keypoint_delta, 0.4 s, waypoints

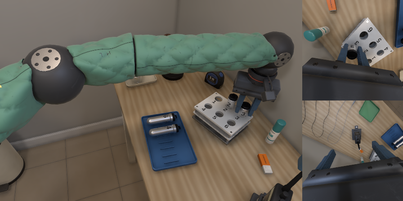R 276 284 130, 0 100 0, -89 0 45, 110. L 287 494 451, -3 100 -3, -93 -2 36, 28. Camera 585, 0 71 71, 100 0 0

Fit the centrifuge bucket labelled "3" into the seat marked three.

R500500500500500500500500500 L501501500482499506516500493
